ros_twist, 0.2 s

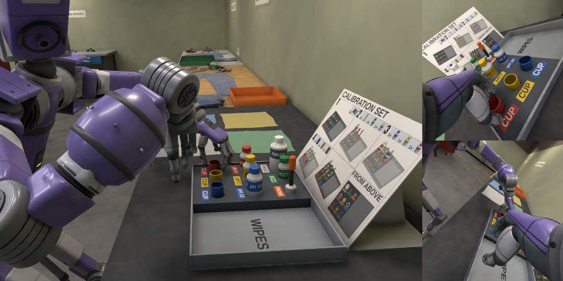R 440 -219 192, 0 0 -100, 8 100 0, 48, tips 15 15 124, 24 78 125, 6 79 125, -10 40 66. L 527 83 62, 1 -1 -100, -91 42 -1, 49, tips 14 -15 124, 24 -79 126, 6 -78 125, -10 -40 66. Base. Camera 493 -816 480, 3 93 -36, 100 -4 -3

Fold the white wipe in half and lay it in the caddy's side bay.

right_twist: {linear: {x: -0.021, y: 0.104, z: -0.003}, angular: {x: 0.00, y: 0.00, z: 0.15}}
right_gripper: {position: 0.049}
right_thumb: {thumb_x: 0.000, thumb_y: 0.000, thumb_z: 0.000}
right_index: {index_x: 0.000, index_y: 0.000, index_z: 0.000}
right_middle: {middle_x: 0.000, middle_y: 0.000, middle_z: 0.000}
right_ring: {ring_x: 0.000, ring_y: 0.000, ring_z: 0.000}
left_twist: {linear: {x: 0.000, y: -0.001, z: 0.091}, angular: {x: 0.00, y: 0.00, z: 0.00}}
left_gripper: {position: 0.049}
left_thumb: {thumb_x: 0.000, thumb_y: 0.000, thumb_z: 0.000}
left_index: {index_x: 0.000, index_y: 0.000, index_z: 0.000}
left_middle: {middle_x: 0.000, middle_y: 0.000, middle_z: 0.000}
left_ring: {ring_x: 0.000, ring_y: 0.000, ring_z: 0.000}
cmd_vel: {linear: {x: 0.000, y: 0.000}, angular: {z: 0.00}}
